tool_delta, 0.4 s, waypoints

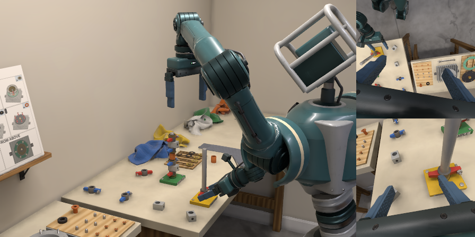R 102 710 1426, -73 57 38, 47 1 88, 86. L 24 297 1179, 0 100 0, -75 0 -66, 110. Base. Camera 1605, 0 29 96, 100 0 0

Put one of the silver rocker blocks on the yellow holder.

R500500500 L500500500 B478553503
